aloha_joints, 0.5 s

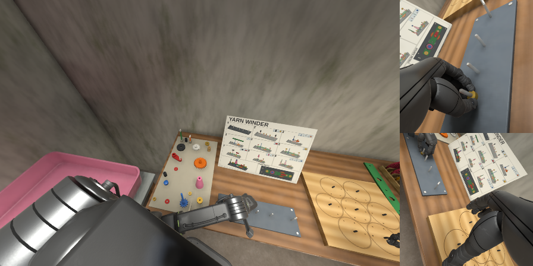R joints -29 77 23 94 111 -65 -65, 399 -462 209, 0 0 -100, 58 82 0, 81, tips 13 -10 103, 18 89 104, 3 90 105, -11 90 102, -24 88 86. L joints 3 6 -49 102 -7 -64 22, 374 -62 22, 0 0 -100, -87 50 0, 8, tips 13 -29 104, 20 -51 105, 5 -48 104, -9 -36 47, -18 -35 43. Torso joints 808. Base. Camera 122 37 700, 61 34 -72, 49 -87 0
[0.047, 0.104, -0.853, 1.776, -0.126, -1.115, 0.386, 0.10, 0.013, -0.029, 0.104, 0.020, -0.051, 0.105, 0.005, -0.048, 0.104, -0.009, -0.036, 0.047, -0.018, -0.035, 0.043, -0.511, 1.342, 0.399, 1.637, 1.945, -1.140, -1.139, 1.00, 0.013, -0.010, 0.103, 0.018, 0.089, 0.104, 0.003, 0.090, 0.105, -0.011, 0.090, 0.102, -0.024, 0.088, 0.086, 0.808, 0.000, 0.000, 0.000]

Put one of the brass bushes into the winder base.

[0.046, 0.104, -0.853, 1.774, -0.127, -1.114, 0.386, 0.13, 0.013, -0.027, 0.104, 0.020, -0.053, 0.105, 0.005, -0.050, 0.104, -0.009, -0.035, 0.047, -0.018, -0.035, 0.043, -0.511, 1.342, 0.400, 1.637, 1.945, -1.140, -1.139, 1.00, 0.013, -0.010, 0.103, 0.018, 0.089, 0.104, 0.003, 0.090, 0.105, -0.011, 0.090, 0.102, -0.024, 0.088, 0.086, 0.808, 0.000, 0.000, 0.000]
